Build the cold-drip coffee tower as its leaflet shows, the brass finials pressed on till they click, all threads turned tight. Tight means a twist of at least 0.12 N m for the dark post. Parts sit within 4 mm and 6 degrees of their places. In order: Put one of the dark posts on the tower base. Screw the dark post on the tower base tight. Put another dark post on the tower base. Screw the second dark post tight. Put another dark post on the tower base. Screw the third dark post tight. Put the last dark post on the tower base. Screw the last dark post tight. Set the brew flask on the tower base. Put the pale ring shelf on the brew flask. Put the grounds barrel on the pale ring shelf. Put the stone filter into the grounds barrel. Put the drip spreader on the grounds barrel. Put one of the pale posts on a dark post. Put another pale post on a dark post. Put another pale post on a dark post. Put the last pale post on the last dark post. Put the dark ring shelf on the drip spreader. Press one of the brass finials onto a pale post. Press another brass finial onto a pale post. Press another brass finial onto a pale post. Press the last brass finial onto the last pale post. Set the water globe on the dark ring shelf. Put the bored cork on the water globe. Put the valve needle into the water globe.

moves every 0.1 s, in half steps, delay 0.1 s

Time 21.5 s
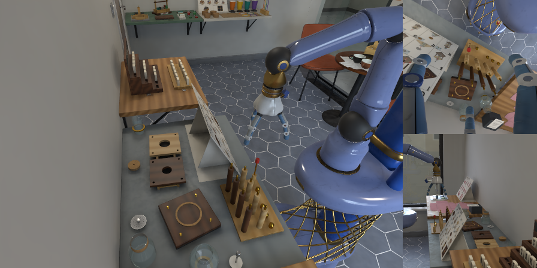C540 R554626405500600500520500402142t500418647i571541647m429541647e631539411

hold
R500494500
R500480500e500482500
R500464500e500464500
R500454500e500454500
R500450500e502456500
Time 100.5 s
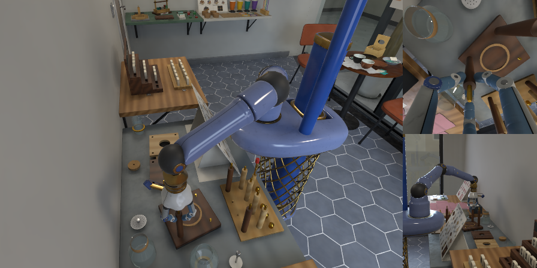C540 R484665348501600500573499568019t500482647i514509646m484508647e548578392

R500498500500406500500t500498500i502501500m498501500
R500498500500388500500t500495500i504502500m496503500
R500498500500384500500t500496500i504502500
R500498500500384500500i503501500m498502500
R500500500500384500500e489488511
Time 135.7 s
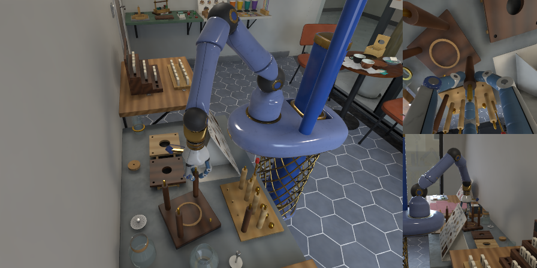C540 R497665389501600500573499568020t500481647i515508647m485509647e519547444

R500500500500618502500t500512495i487494493m512492493
R500500500502620502500t500514493i483492490m515489490
R500500500502618500500t500513494i485492491
R500500500500618500500
R500500500500618502500
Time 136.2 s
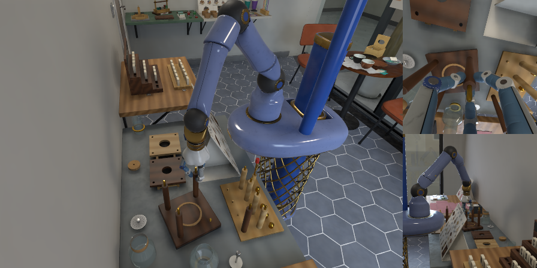C540 R497665389501600501594499466017t500483646i514508646m487508646e525544437

R500500502500618502500
R500498502500618500500
R500498502500618500500
R500500502500620500500
R500500502500618500500
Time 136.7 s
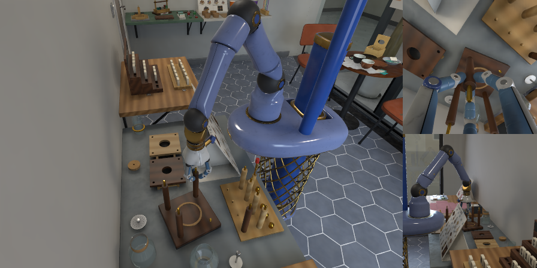C540 R497665389501600500513500401016t500483646i513508646m486509646e532543431

R500500502500618500500
R500500502502618502500
R500500502502618502500
R500500502500618500500e530504472
R500500502500618500500m514488491
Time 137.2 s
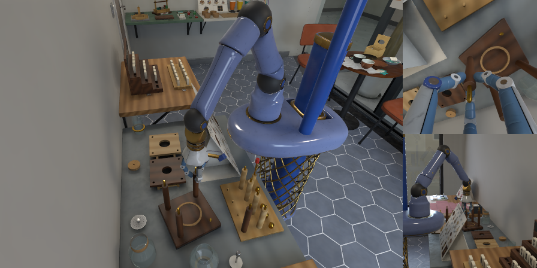C540 R497665389500600501417501444016t500483646i514508646m487509646e539543424

R502500502500618502500
R502500502500618502500
R500500502500618502500
R500500500500618502500
R502500500500618502500
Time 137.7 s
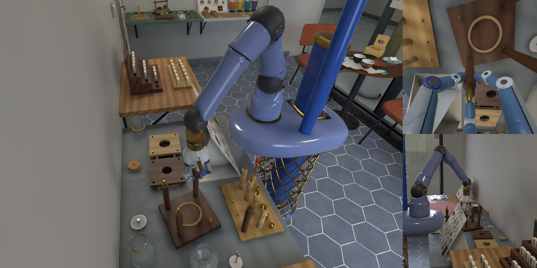C540 R497666389501600501412500547016t500483646i514508646m486508646e546545417

R502500500500618502500
R500500500500618500500
R500500500500618502500
R502500500500618502500
R500500500500618502500
